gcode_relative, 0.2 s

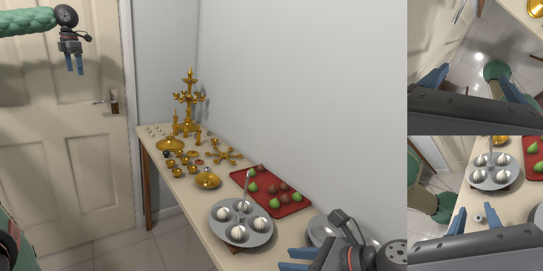R 549 -465 90, 0 77 -63, 100 0 0, 39. L 512 556 358, 0 0 -100, 0 -100 0, 110. Base. Camera 161 -530 521, 69 60 -40, 68 -73 6

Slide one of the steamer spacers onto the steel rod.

T1 G91 G1 X-0.9 Y-0.4 Z-13.4 A-0.1 B0.1 C0.2 S39.3
T2 G91 G1 X-0.3 Y0.2 Z0.0
